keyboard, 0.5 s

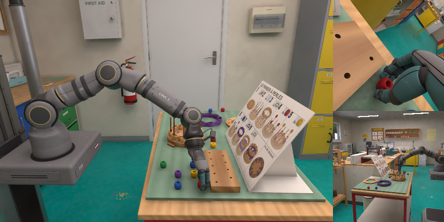R 99 467 607, 0 100 0, 12 0 -99, 20, tips 13 22 105, 20 53 106, 5 56 106. Base. Camera 495, -1 33 94, 100 3 0

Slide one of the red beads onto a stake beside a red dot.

> r20 w5 x18 thumb 1 8 -1 index 0 -2 -1 middle 0 -5 -1
